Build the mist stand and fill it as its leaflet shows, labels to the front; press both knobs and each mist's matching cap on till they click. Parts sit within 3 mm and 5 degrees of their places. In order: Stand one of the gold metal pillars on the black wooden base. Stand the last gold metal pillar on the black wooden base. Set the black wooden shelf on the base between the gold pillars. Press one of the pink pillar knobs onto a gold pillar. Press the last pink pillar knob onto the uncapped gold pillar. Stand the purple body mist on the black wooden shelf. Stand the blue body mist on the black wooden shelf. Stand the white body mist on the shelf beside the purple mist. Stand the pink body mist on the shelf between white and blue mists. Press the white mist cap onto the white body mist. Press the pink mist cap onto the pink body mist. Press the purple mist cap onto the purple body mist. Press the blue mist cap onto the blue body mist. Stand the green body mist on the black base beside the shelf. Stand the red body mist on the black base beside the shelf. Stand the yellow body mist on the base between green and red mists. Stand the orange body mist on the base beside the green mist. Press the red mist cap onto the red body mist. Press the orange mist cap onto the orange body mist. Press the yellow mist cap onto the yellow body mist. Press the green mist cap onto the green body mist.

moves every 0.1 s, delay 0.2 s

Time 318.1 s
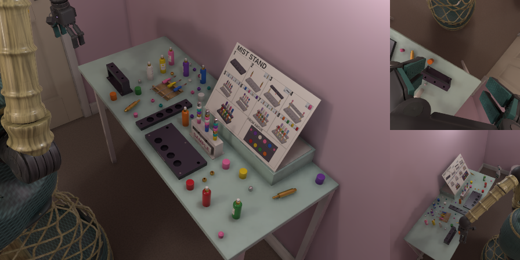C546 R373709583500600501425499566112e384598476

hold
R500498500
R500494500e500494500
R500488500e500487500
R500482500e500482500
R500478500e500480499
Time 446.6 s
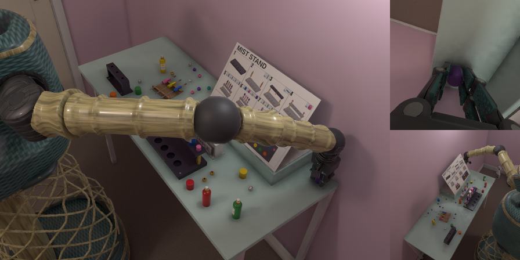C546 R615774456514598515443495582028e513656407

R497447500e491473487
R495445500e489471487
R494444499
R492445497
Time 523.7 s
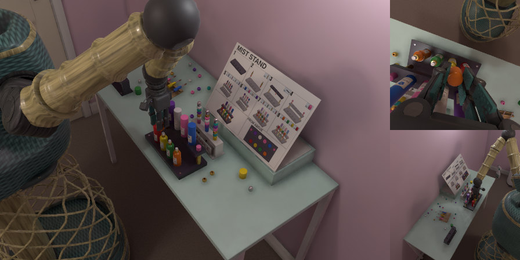C546 R470743494499600501440499580027e489596418

R530507461499503499500e492512455
R519513475e499510479
R508518490498502499500e507508503
R503513499e507504509
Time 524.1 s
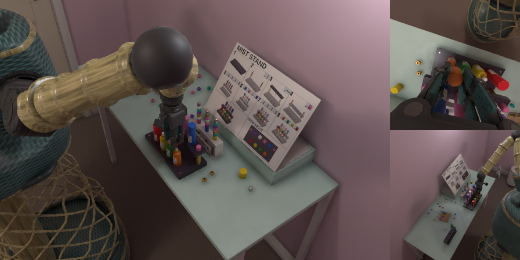C546 R483745477499600501443499582027e485602393

R501504501500500500500e502501503
Re500499500
hold
hold
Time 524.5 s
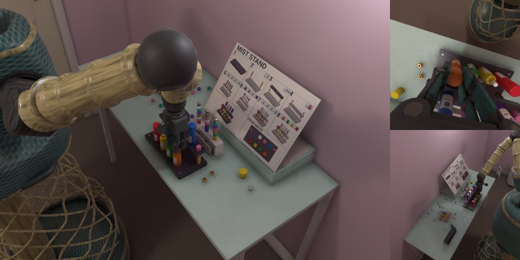C546 R484750476500600500444500583027e487604394

R500502501
R499504500
R499505500
R499506501
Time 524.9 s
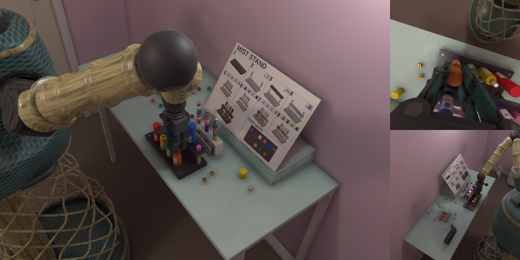C546 R484750476500600500444500583027e487604394

R500505501
R500505501
R499505500
R499505500
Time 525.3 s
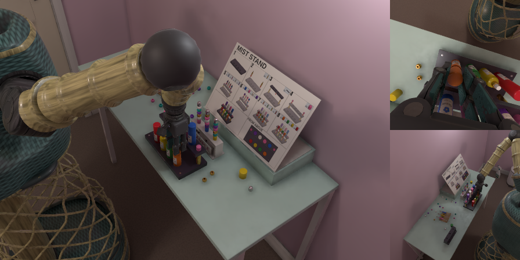C546 R484753476500600500444500583027e489605396

R500505500e503505501
R500505500e503505501
R500507500e504505503
R500509500e505505505
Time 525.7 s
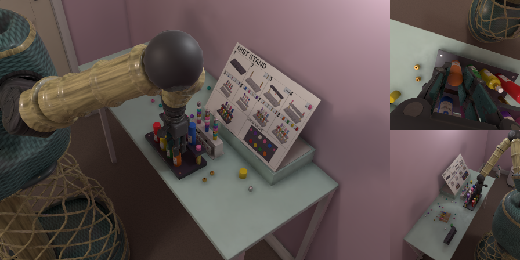C546 R484755476500600500444500583027e490607397

R500500500
hold
hold
hold
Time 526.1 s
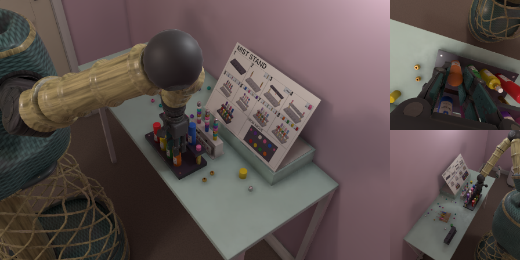C546 R484755476500600500444500583027e490606397

hold
hold
R500500500500500500515
R500500500500500500509
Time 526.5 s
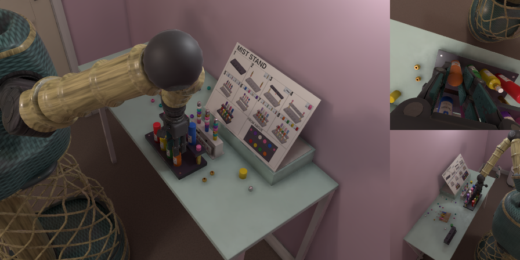C546 R484755476500600500444500583027e490606397

hold
hold
R500496500
R503482497
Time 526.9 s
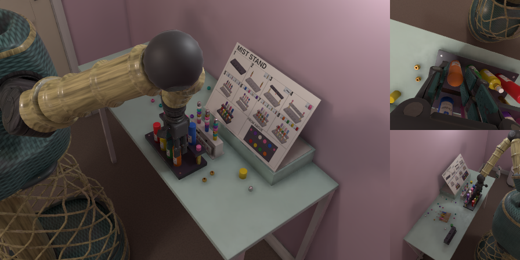C546 R484755476500600500444500583036e490607397

R508470492e479488473
R520474480e478496460
R532486470499500500504e481506456
R539496466e485513460
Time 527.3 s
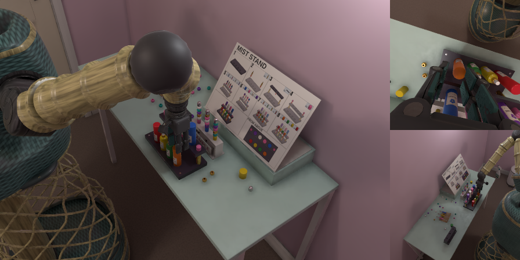C546 R487746473500600501444500583036e485603391

R542500468e488514466
R545499475e494513478
R548499483499500500503e501512489
R552500494e510511502
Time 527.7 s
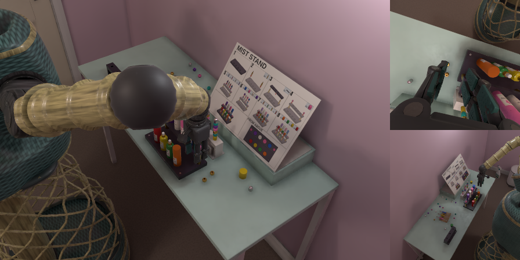C546 R504744459500600501444499583040e478608372

R553502503e516510512
R551503510e520509520
R547507514500500499504e522510523
R538522513e525515526
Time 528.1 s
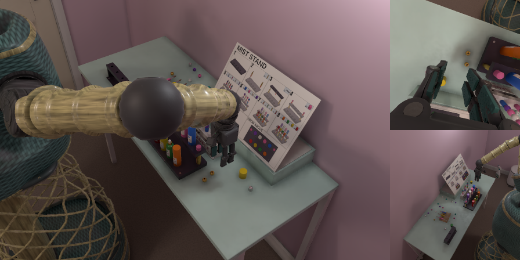C546 R526744457499600500444499583043e481614371

R528536509e525519526
R516539505e521518521
R506532503e515515514
R500517501
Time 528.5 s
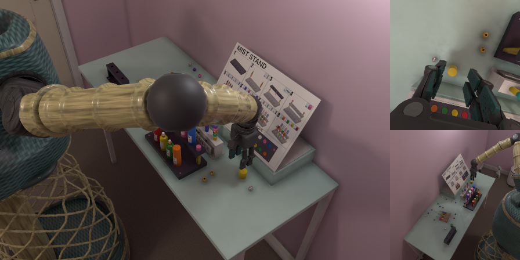C546 R542755462499600500444500583047e492620382

hold
R499500500
hold
R501504501500500500496
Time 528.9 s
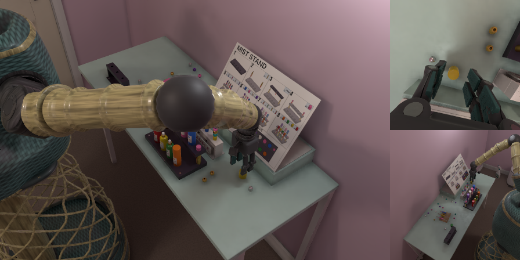C546 R542762462500600500444500583047e496624386

R505515505
R508525508500500500497e514514517
R506528506e513515515
R502523502e509512510
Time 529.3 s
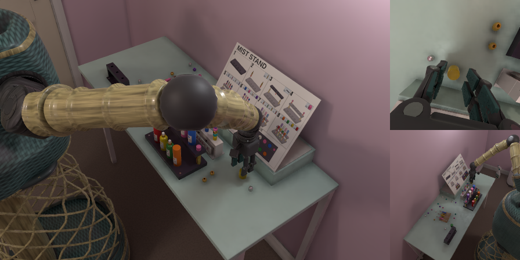C546 R544766463500600500444500583041e497625388

R500511499e504506504
R499502500e501501501
hold
hold
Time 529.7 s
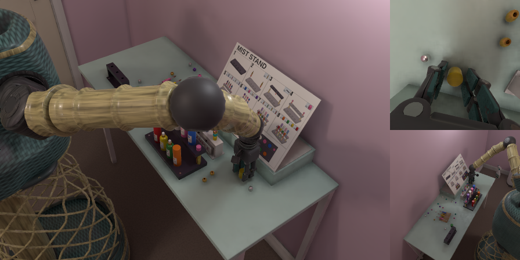C546 R545774464499600500444500583040e501630393

R499500500500500500460
hold
hold
hold
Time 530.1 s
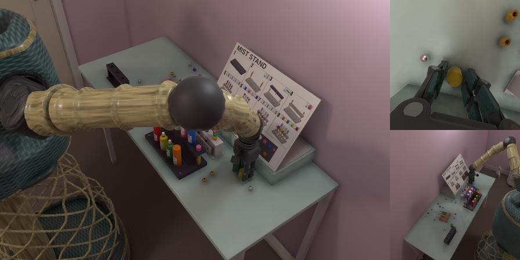C546 R545774464500600500444500583034e502630393

hold
hold
R500481500500498500500e493492492
R499463501500495500500e487485484
R496452502500491500500e483482480
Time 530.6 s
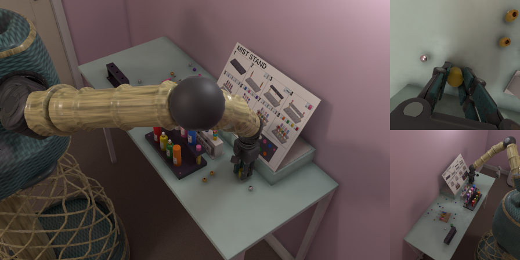C546 R545774464500600500444500583027e502630393

R494448503499489500500e482481481
R491448504499487500500e481481481
R488450506499487500500e482482483
R482451508499486501500e482483485
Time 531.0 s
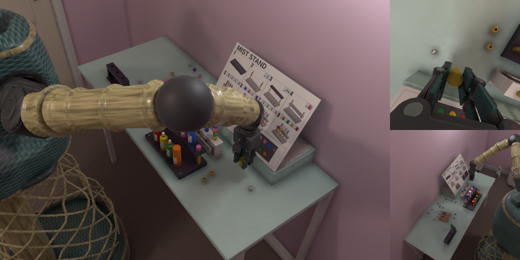C546 R544755465500600500434500575027e494623385

R476453510500484501500e482483487
R470459513500484501500e484484489
R464465515499484500500e487486493
R459473518499483500500e489487497
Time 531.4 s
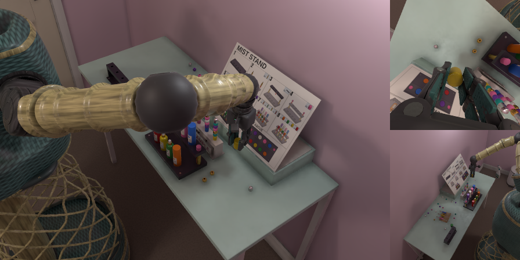C546 R536734468500600501419500559027e486615377

R456480519500483501500e491488500
R453487520500485501500e495490505
R452493521500486501500e498490508
R451497521500487501500e500489512
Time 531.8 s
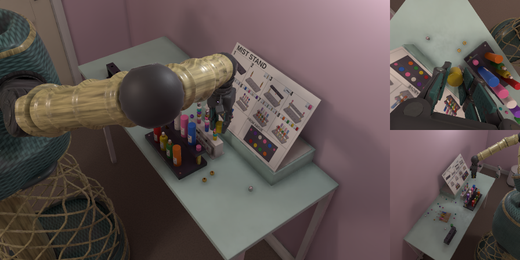C546 R519722475501600500407501538027e481609376

R451499521500488501500e501488516
R451500521500488501500e502488519
R451501521500487501500e503488522
R452507520501486501500e506490526
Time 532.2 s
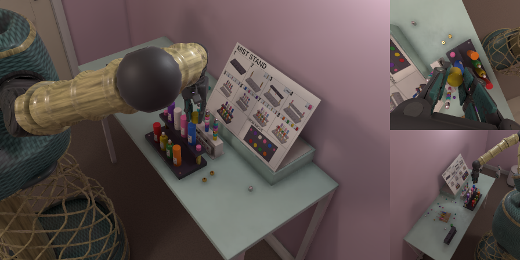C546 R498720484501600500402501519027e480603381

R455515519501485501500e510493531
R464529515500484501500e517501536
R474541511500485501500e522509539
R485547507501487501500e524515536
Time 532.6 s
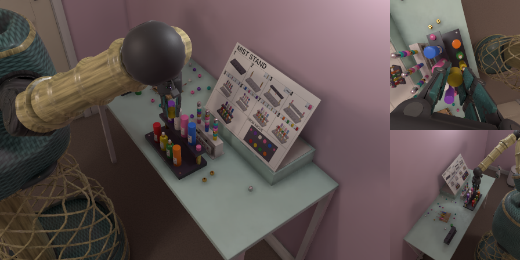C546 R478723492501600500400501498027e483598394

R492546503501489501500e524519532
R496538501501493500500e519518524
R498528501
R499515500
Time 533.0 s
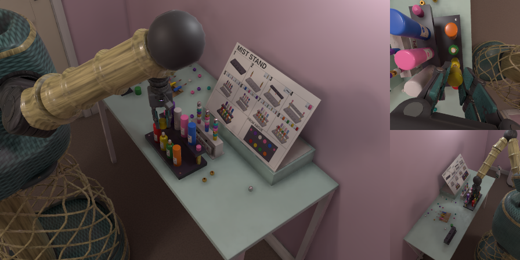C546 R470742496500600499402500478027e492604410

R499504500
hold
hold
hold
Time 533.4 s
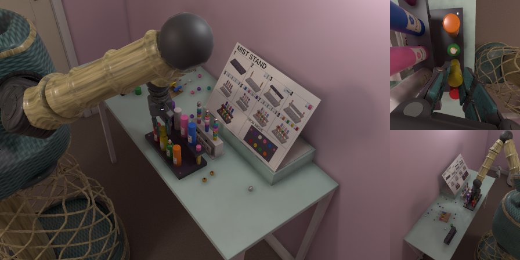C546 R470750496500600500403500476027e496607415

R500502501
R500504501
R500505501
R500505500
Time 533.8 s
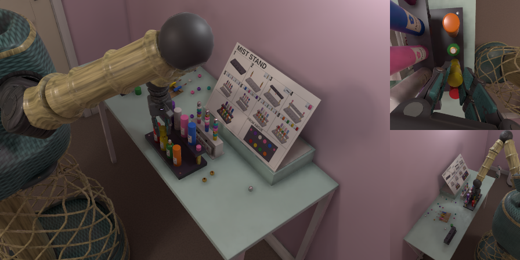C546 R470750496500600500403500476027e496607415

R499505500
R499504500
R500504500
R500505500
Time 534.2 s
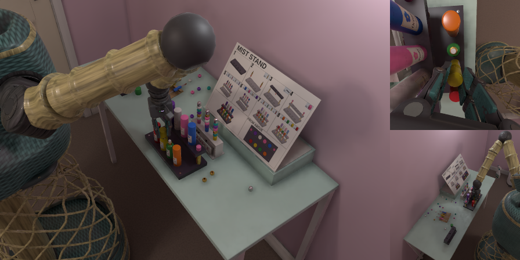C546 R470752496500600500403500476027e497608417

R500505500
R500505501
R499506501
R500508500
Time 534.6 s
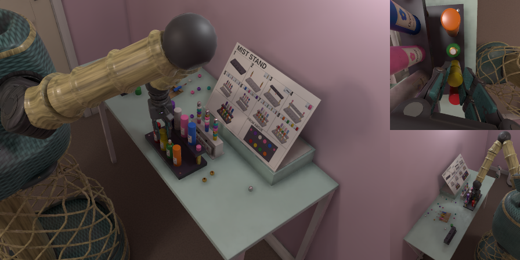C546 R470754496501600500403501476027e498609419

R500510500
R500499501500500500500
R500496500500500500500
hold
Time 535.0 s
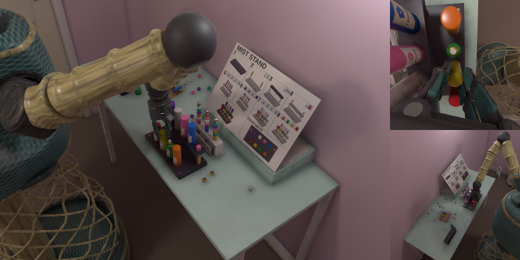C546 R470755496501600500403501476027e498610420

hold
hold
hold
R499500501500500501514
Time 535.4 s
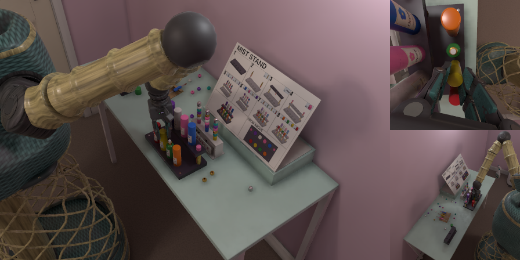C546 R470754496501600500403501476027e498609419

R499500501500500501509
hold
hold
R500494500500501500500
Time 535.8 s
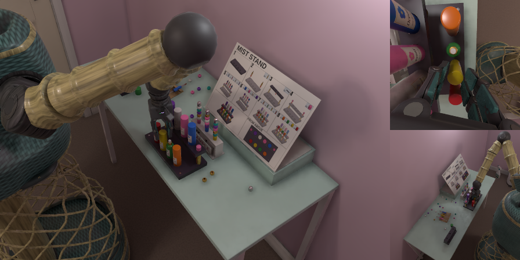C546 R470754496500600500403500476036e498609419

R499477501500504500500
R495464504500509500500e484480484
R485467515500517500500e486479503
R475478526500523500506e490479530
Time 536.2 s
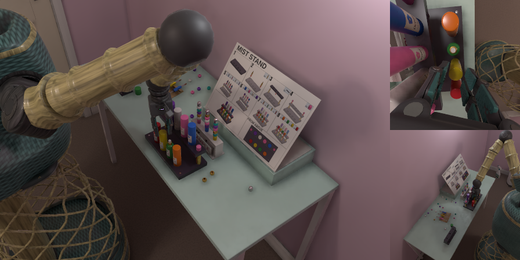C546 R470748497500600500402500480036e496606417

R468490536499524500500e493481554
R464498541500523500500e493485566
R462501541500523500500e491488568
R463500542501523500500e487489566
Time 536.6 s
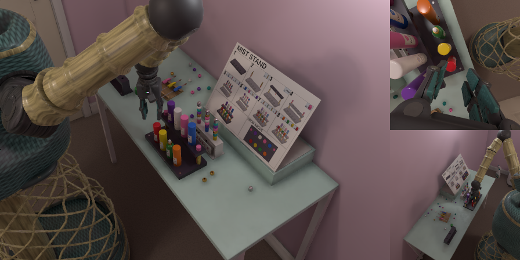C546 R459739509500600500401500513042e491597428

R466500544501523501500e483491563
R468501547501523501500e481494561
R473501549501523501500e480497556
R477501551501523501504e480499552
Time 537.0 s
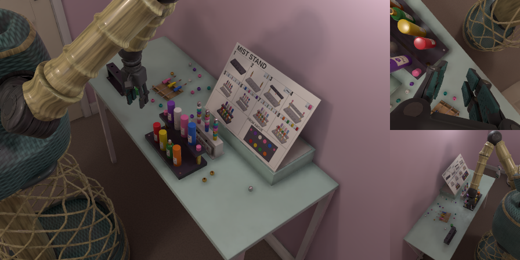C546 R443739527501600499412501547042e484591457

R482500552501523500500e481502547
R486500554501523500500e482505544
R490501555501523501500e483507541
R494501555501523501503e484508538
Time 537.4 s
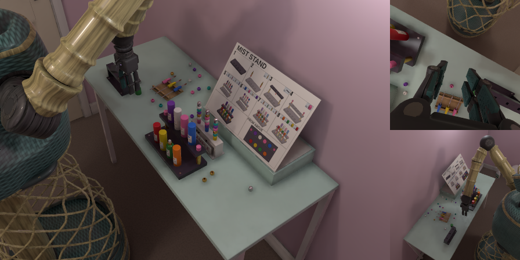C546 R434739550501600500433501574042e475590481

R496500555501522500500e484510536
R496501553501522500500e483510535
R497506543501523500500e482509532
R498516532501524500500e481509531
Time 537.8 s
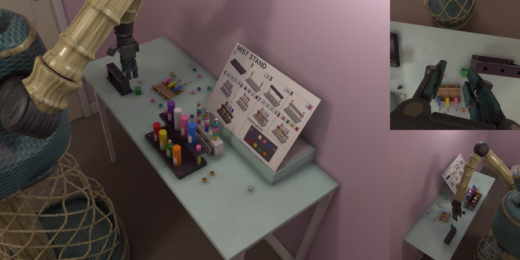C546 R432740574500600500462500593045e468594499

R499533520501524500500e480514535
R499545511501521499503e480518536
R500544504500516499500
R500533501500510500500
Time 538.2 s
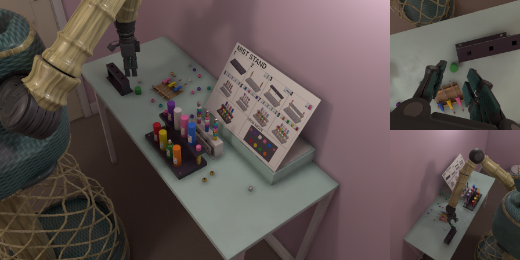C546 R431750586500600500497500600046e460599513

R501517500501505500500
R500505499
hold
hold
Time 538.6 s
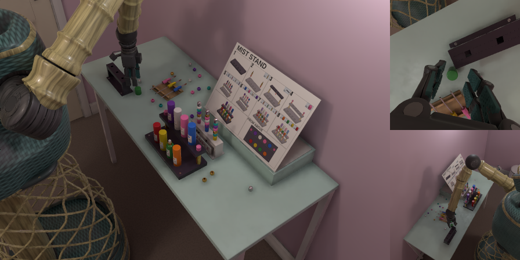C546 R431762587500600500511500599048e455605523

R508514498500500500495
R514527497500500500492e507518509
R510529498e505519511
R504523499e500515511
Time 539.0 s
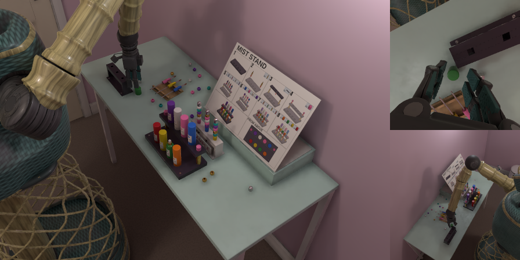C546 R433766586500600500510500599040e455607524

R500513500
hold
hold
hold
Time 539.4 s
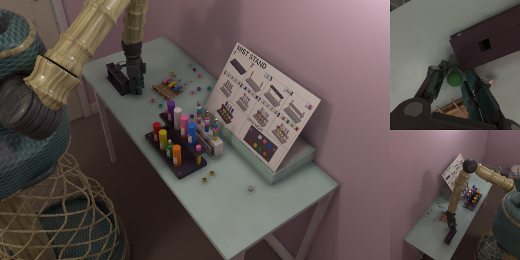C546 R435774586500600500510500599040e456614529

R500499499500500500460
hold
R500500500
hold
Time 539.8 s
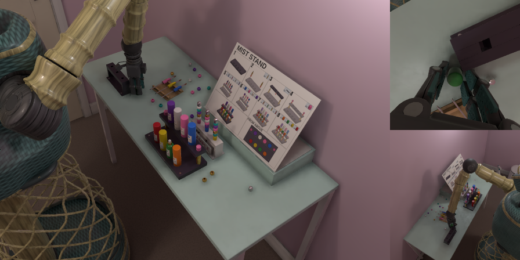C546 R435774586500600500510500599029e456613529

hold
hold
R500482500500502500500
R501463498500504500500e502475480
R502452494500505500500e504468471
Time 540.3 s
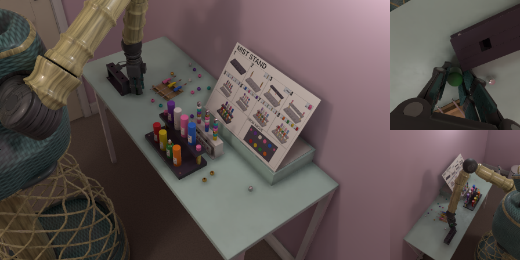C546 R435773586500600500511500599027e456613529

R504450490500507500500e504466467
R507451485500508500500e505466463
R509454479499508500500e505467460
R513458471499509500500
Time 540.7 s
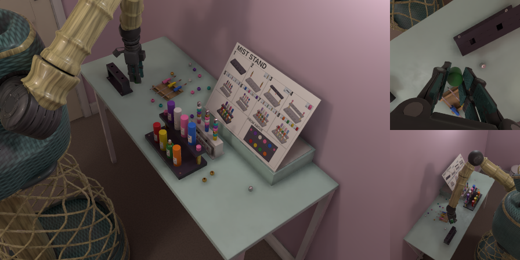C546 R436752583500600501520499598027e456600517

R514463466499509501500
R517469461499508501500e507474454
R519476457499508500500e506477454
R520482454499508500500e505480455
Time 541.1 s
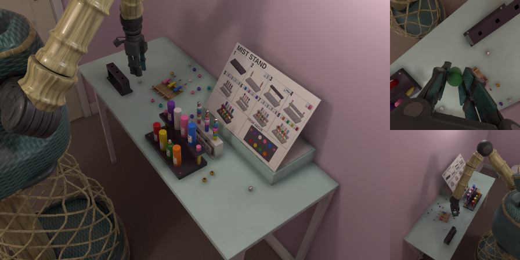C546 R442735570500600501532499595027e457585499

R520486453499508500500e505483456
R521491452499507500500e504486458
R521494451499506500500e503488459
R521497451500506500500e503490460
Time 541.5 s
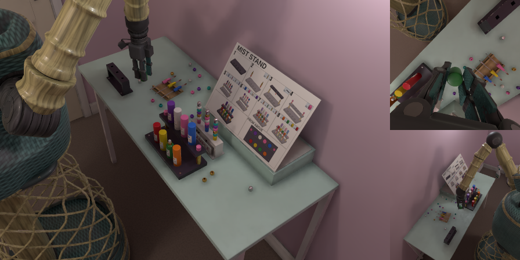C546 R450727550500600501543500590027e460576479

R521499451500506499500e503491461
R521500450499506499500e502493461
R521500451499506500500e501494461
R521500451499506500500e500495460
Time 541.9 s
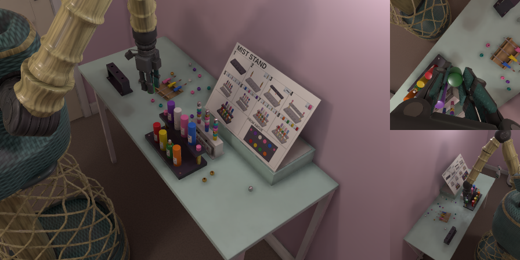C546 R459726528500600501551499586027e461571460

R521500451499507499500e499496460
R520502451499507499500e498497462
R520505452499507499500e498499467
R519515455499507500500
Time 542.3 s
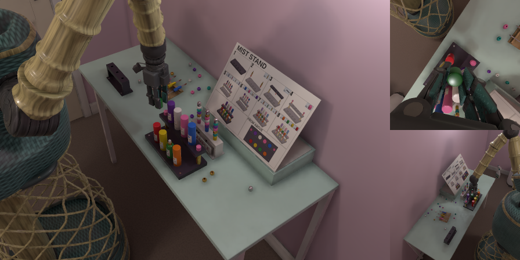C546 R468726507500600501559499580027e462570441

R518526460499508500500
R513537472498508499500e510507531
R507542484498507499500e513510555
R502537494499504499500e510510559
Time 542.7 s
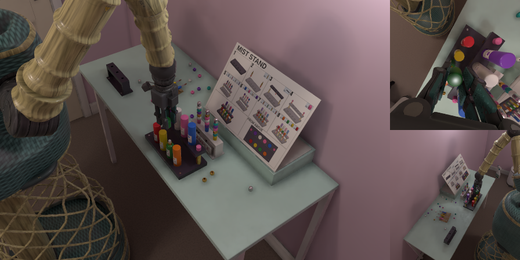C546 R476735488499600501568500573027e464571431

R500527498e506509549
R499514499e502506529
Re499501509
hold
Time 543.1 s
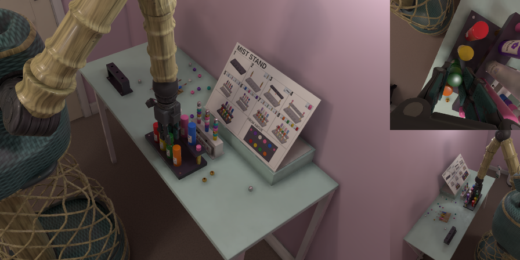C546 R477749485500600500572500570027e469576453

hold
R500500500
R500502501
R500504502
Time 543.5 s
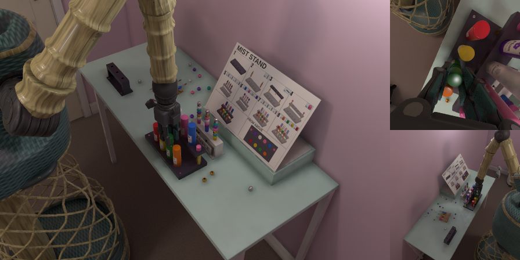C546 R477749485500600500572500570027e469576455

R499505502
R499505501
R500505500
R500505500
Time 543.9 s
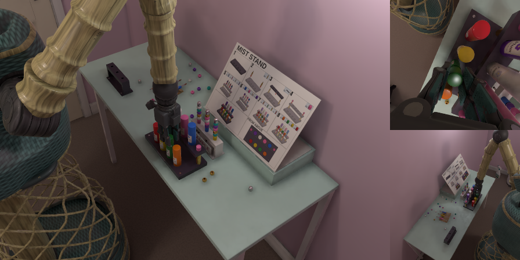C546 R477751486500600500572500570027e469577458

R500504501
R500504501
R500505500
R500505500
